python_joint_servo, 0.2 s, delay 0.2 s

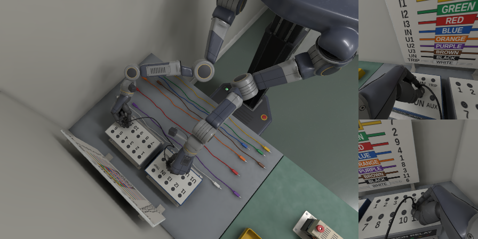R joints -11 60 65 60 0 -66 -12, 716 -256 94, 31 62 -72, 91 -40 5, 1, tips 20 35 124, 16 58 126, 6 45 62, -10 43 56, -22 42 51. L joints -38 61 46 58 -37 -57 39, 719 18 119, 28 -42 -86, -86 -51 -3, 0, tips 20 -41 124, 17 -50 124, 6 -44 66, -10 -42 58, -22 -41 53. Torso joints 614. Base. Camera 765 182 1082, -22 -26 -94, -68 73 -5
right.servo_j([-0.196, 1.042, 1.129, 1.050, -0.006, -1.157, -0.213])
right.gripper.move(0.001)
right.move_thumb(0.020, 0.035, 0.124)
right.move_index(0.016, 0.058, 0.126)
right.move_middle(0.006, 0.045, 0.062)
right.move_ring(-0.010, 0.043, 0.056)
right.move_little(-0.022, 0.042, 0.051)
left.servo_j([-0.668, 1.057, 0.797, 1.020, -0.653, -1.003, 0.688])
left.gripper.move(0.000)
left.move_thumb(0.020, -0.041, 0.124)
left.move_index(0.017, -0.050, 0.124)
left.move_middle(0.006, -0.044, 0.066)
left.move_ring(-0.010, -0.042, 0.058)
left.move_little(-0.022, -0.041, 0.053)
torso.move(0.614)
base.move(0.000, 0.000, 0.000)

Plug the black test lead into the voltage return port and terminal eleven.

right.servo_j([-0.205, 1.074, 1.128, 1.112, -0.051, -1.216, -0.211])
right.gripper.move(0.010)
right.move_thumb(0.017, 0.029, 0.124)
right.move_index(0.015, 0.065, 0.126)
right.move_middle(0.006, 0.045, 0.064)
right.move_ring(-0.010, 0.042, 0.058)
left.servo_j([-0.672, 1.083, 0.784, 1.076, -0.651, -1.076, 0.633])
left.gripper.move(0.014)
left.move_thumb(0.014, -0.026, 0.124)
left.move_index(0.015, -0.065, 0.125)
left.move_middle(0.007, -0.044, 0.073)
left.move_ring(-0.010, -0.041, 0.065)
left.move_little(-0.021, -0.040, 0.058)
